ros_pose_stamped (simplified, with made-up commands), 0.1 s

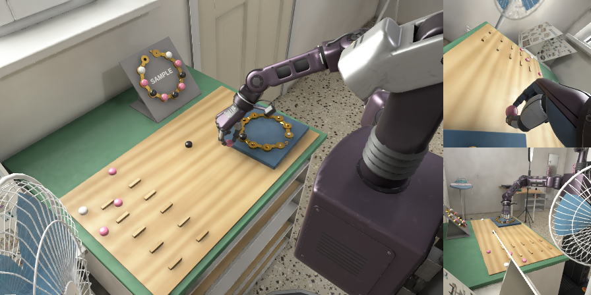R 481 -211 65, 1 0 -100, 38 92 0, 10, tips 13 23 104, 13 53 105, 6 38 53, -9 35 47, -18 35 43. Base. Camera 18 370 793, 45 -54 -71, -77 -64 0
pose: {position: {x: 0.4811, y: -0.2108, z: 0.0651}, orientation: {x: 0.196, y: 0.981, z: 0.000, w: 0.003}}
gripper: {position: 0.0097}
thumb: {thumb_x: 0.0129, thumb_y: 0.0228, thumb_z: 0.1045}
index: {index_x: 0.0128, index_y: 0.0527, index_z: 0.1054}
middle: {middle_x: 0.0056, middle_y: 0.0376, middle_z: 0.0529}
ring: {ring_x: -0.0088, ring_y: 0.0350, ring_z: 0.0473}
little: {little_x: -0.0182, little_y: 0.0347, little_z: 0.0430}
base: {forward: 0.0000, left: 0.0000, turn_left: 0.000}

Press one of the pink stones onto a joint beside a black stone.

pose: {position: {x: 0.4705, y: -0.2686, z: 0.0657}, orientation: {x: 0.196, y: 0.981, z: -0.002, w: 0.002}}
gripper: {position: 0.0000}
thumb: {thumb_x: 0.0139, thumb_y: 0.0350, thumb_z: 0.1013}
index: {index_x: 0.0148, index_y: 0.0408, index_z: 0.1015}
middle: {middle_x: 0.0055, middle_y: 0.0377, middle_z: 0.0529}
ring: {ring_x: -0.0090, ring_y: 0.0352, ring_z: 0.0470}
little: {little_x: -0.0179, little_y: 0.0347, little_z: 0.0430}
base: {forward: 0.0000, left: -0.0001, turn_left: 0.000}
